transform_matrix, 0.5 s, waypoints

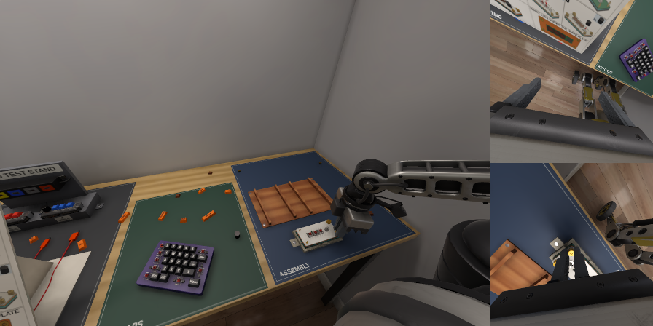R 226 -419 859, 0 0 -100, -78 63 0, 11. L 296 314 1081, 0 0 -100, 0 -100 0, 110. Base. Head -29 36. Camera 117 -42 1302, 71 -39 -58, -48 -88 0
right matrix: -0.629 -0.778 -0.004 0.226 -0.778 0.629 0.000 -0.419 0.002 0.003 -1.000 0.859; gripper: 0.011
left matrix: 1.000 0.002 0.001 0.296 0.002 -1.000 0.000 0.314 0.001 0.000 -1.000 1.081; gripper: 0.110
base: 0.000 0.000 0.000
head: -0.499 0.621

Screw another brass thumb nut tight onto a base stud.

right matrix: -0.626 -0.780 -0.001 0.227 -0.780 0.626 0.000 -0.420 0.001 0.001 -1.000 0.859; gripper: 0.026
left matrix: 1.000 0.002 0.001 0.296 0.002 -1.000 0.000 0.313 0.001 0.000 -1.000 1.081
head: -0.498 0.621
